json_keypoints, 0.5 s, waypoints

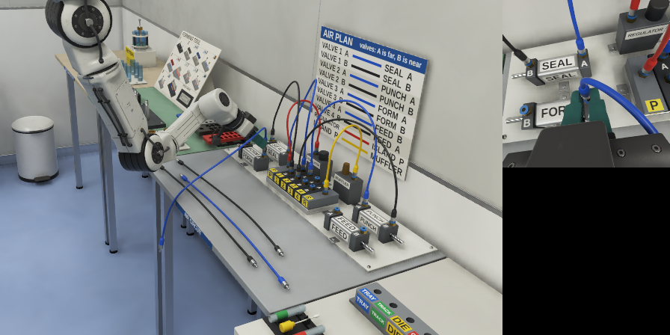R 950 -53 957, 68 -31 -67, -41 -91 1, 12. Base. Camera -377 -982 1615, 73 53 -42, 61 -79 5
{"arm": {"points": [868.4, -16.1, 1036.8, 956.3, -38.3, 956.6, 943.2, -67.7, 956.8]}, "base": [0.0, 0.0, 0.000]}

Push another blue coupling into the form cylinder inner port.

{"arm": {"points": [867.9, -16.0, 1025.7, 953.4, -44.6, 945.8, 945.1, -63.2, 946.2]}}
